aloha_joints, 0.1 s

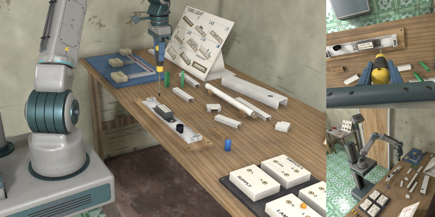R joints -56 33 -38 85 20 69 23, 534 280 1077, 0 -1 -100, 13 99 -1, 31. Torso joints 536. Base. Camera -136 -902 1528, 45 78 -44, 87 -50 1
[-0.978, 0.574, -0.662, 1.479, 0.356, 1.211, 0.396, 0.29, 0.536, 0.000, 0.000, 0.000]

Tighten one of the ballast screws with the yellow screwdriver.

[-1.002, 0.570, -0.629, 1.528, 0.356, 1.164, 0.354, 0.20, 0.536, 0.000, 0.000, 0.000]
